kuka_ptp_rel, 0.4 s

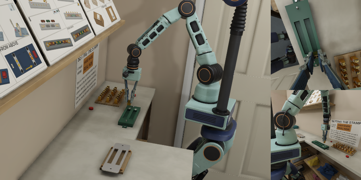R joints 20 29 42 119 -29 43 117, 432 105 908, 0 -1 -100, 97 23 0, 15. Torso joints 345. Base. Camera -293 1864 1665, 34 -87 -35, -91 -40 10

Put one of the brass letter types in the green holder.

PTP_REL {A1 -0.64, A2 0.29, A3 -0.50, A4 0.45, A5 -0.50, A6 -0.76, A7 0.72}
GRIP(11.3)
